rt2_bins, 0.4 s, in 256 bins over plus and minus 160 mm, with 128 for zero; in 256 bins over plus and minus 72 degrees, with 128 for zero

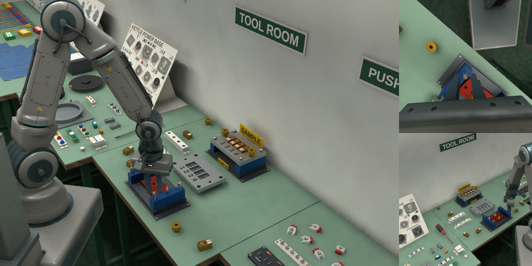R 204 -283 90, 0 0 -100, 3 100 0, 22. Base. Camera -789 -606 943, 83 15 -53, 18 -98 0

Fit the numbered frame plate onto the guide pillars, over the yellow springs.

0 181 102 138 129 128 100 112 128 128 128
